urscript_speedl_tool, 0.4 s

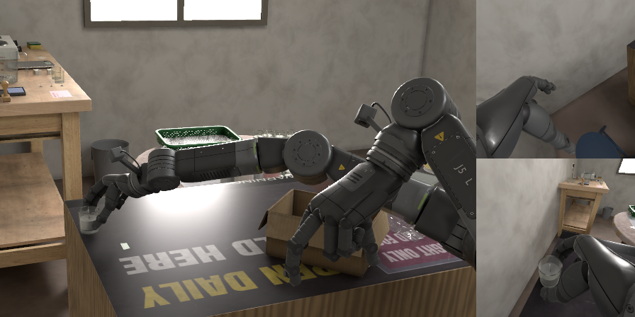R -304 580 1359, -57 81 -13, -41 -15 90, 55, tips 15 8 124, 23 81 125, 6 75 125, -10 40 66, -21 39 59. L 135 381 757, 0 100 0, 92 0 39, 96, tips 15 12 123, 23 -106 124, 6 -106 125, -10 -40 66, -21 -39 60. Camera 618, 1 31 95, 100 -3 0

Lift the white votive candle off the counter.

speedl(in_tool([0.002, 0.002, 0.004, 0.00, 0.00, 0.00]), a=5) # right
rq_move(190) # right
set_thumb([0.000, 0.019, 0.000]) # right
set_index([0.001, -0.016, 0.000]) # right
set_middle([-0.001, -0.006, 0.000]) # right
set_ring([0.000, 0.000, 0.000]) # right
set_little([0.000, 0.000, 0.000]) # right
speedl(in_tool([0.000, -0.001, 0.000, 0.00, 0.00, 0.00]), a=5) # left
rq_move(0) # left
set_thumb([0.000, 0.000, 0.000]) # left
set_index([0.000, 0.000, 0.000]) # left
set_middle([0.000, 0.000, 0.000]) # left
set_ring([0.000, 0.000, 0.000]) # left
set_little([0.000, 0.000, 0.000]) # left
